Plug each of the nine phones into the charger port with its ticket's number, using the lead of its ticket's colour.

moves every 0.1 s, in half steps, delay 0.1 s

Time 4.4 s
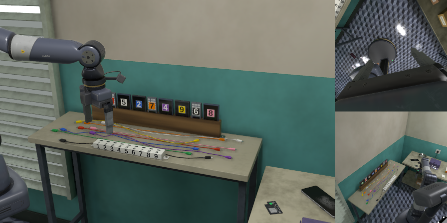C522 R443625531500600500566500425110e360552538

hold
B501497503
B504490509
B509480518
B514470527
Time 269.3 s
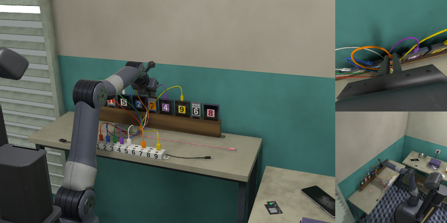C522 R479653680526571566592501462011e432610563

R499498498
R499500498502500499510
hold
hold
hold
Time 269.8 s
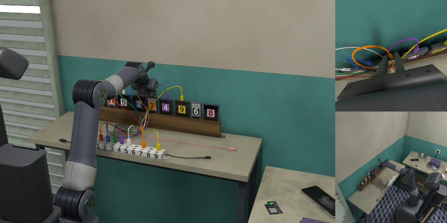C522 R479653680527570566592501462021e431609563

R501498497
R498488492
R496472486499498498525
R495446484497492495500
R497422488493486493500
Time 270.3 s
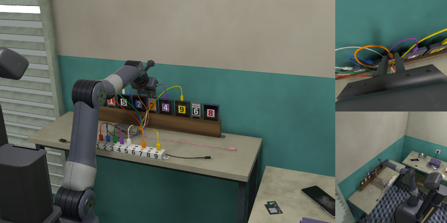C522 R479649678527570566593500463031e431608561

R508412486487482487500
R519416481484480482500
R529430471480480482500
R536452459475480482500
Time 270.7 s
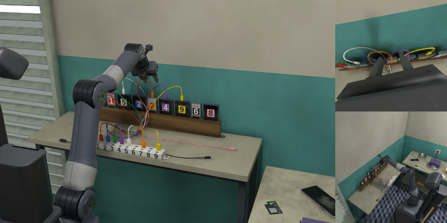C522 R481630674526574562596486477046e434610564

R541474452476482484500
R543486448474484485500
R544498445472484484500
R545508444473482486500
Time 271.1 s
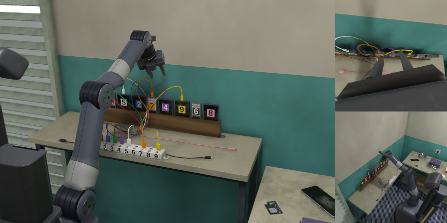C522 R490625664527582550596472494046e438613567

R546514441473482486500
R548518440471482487500
R547524443472482489500
R547528446472484489500
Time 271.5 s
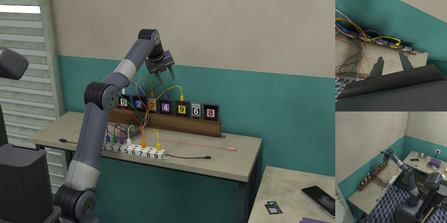C522 R499628653529588538592464512046e441613566

R548530447470482490500
R549534449470482490500
R551536450471482492500
R550536451471482492500
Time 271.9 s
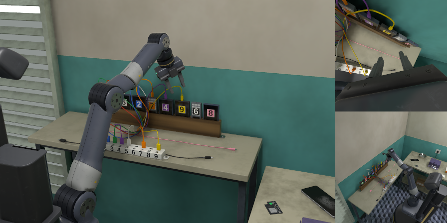C522 R511636640533592520585462536046e446614566

R550538455471482492500
R549540458471482492500
R550542460470482490500
R551542461470482490500
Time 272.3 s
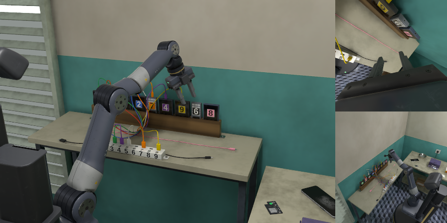C522 R522645631536593505577467555046e450616566

R554542465471482492500
R551544469471482492500
R552546470470482490500
R553546475471482492500
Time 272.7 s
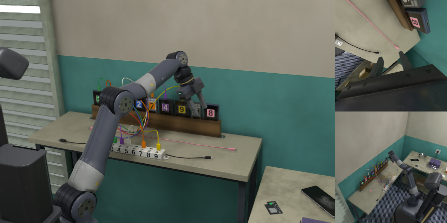C522 R534655623543590490566477571046e454619568

R555548478472480489500
R553548484474480488500
R554550488474482488500
R556554492473482486500
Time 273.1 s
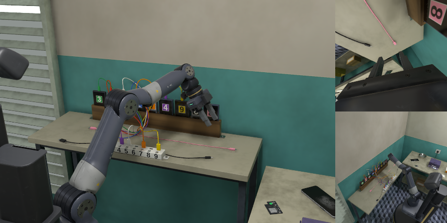C522 R544665620551584479555487583046e457622570

R551554495477480486500
R543550497483482487500
R529540498487486489500
R515526498493490493500
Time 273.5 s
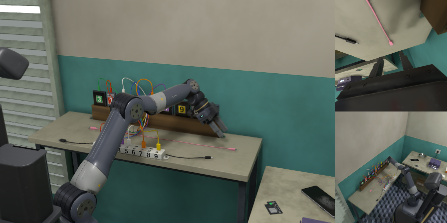C522 R557678618563573473541499591046e462628574

R503512498
hold
hold
hold
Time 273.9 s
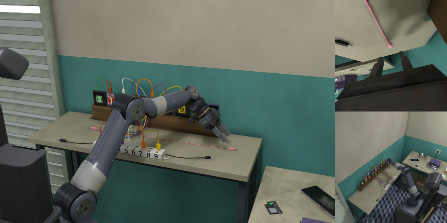C522 R558681618565571473538500593046e462628574

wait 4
R505506497499500498471
R512518493
R522532489500498500500
R527538486
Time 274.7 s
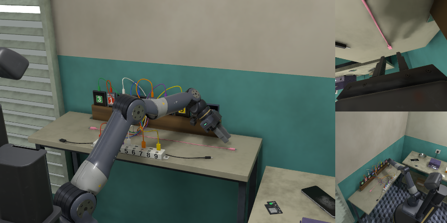C522 R561685617566571473537500593023e463629574

R522534489500498500500
R510526494
R501518497
R499514498
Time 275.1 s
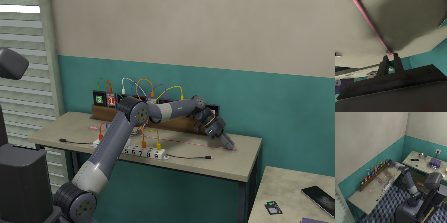C522 R564691616566571474537500593017e466631574

R499508498
hold
hold
R499500498500500500483
hold
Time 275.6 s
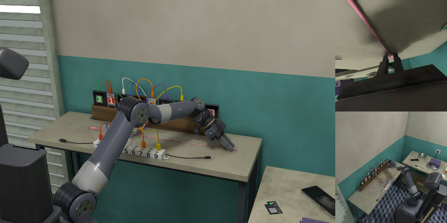C522 R564692616566570474537500593017e466631575

hold
hold
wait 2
R498488497
R496476498503502501500
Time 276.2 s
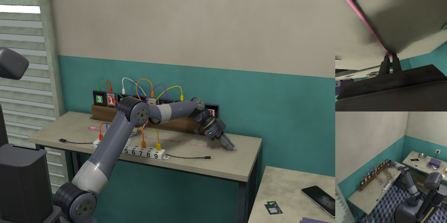C522 R564692616566570474536500593010e466631574

R492460502511506503500
R488454503518512506500
R483456506524518509500
R482462509527520509500
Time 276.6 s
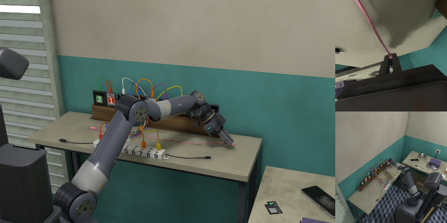C522 R562684617562575477543492590010e464629573

R483464510527520509500
R483468510527518509500
R484472512527518509500
R487474513527520509500
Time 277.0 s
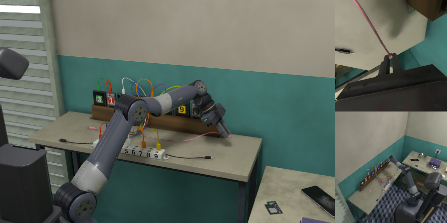C522 R558677619555582484555480581010e464628571

R487478513527520509500
R485478514527520509500
R486476516527520509500
R486478516526520512500
